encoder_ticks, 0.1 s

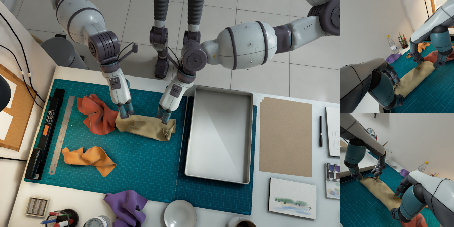R joints 33 39 -38 116 22 -61 35, 627 -119 98, 11 12 -99, 95 27 14, 41, tips 22 27 153, 30 88 155, 6 89 155. L joints 71 43 -87 115 16 -59 75, 628 29 100, 12 -11 -99, -96 25 -14, 40, tips 21 -28 153, 30 -88 154, 6 -89 155. Torso joints 529. Base. Camera 924 78 1038, -29 -3 -96, -14 99 1
2422,2493,1618,3372,2303,1354,2444,41,22,27,153,30,88,155,6,89,155,2856,2538,1055,3359,2229,1372,2905,40,21,-28,153,30,-88,154,6,-89,155,529,0,0,2048

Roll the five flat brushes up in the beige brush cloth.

2433,2489,1612,3364,2314,1336,2439,38,22,29,153,30,86,155,6,87,155,2867,2533,1050,3349,2263,1370,2887,38,21,-30,153,30,-87,154,6,-88,155,529,0,0,2048
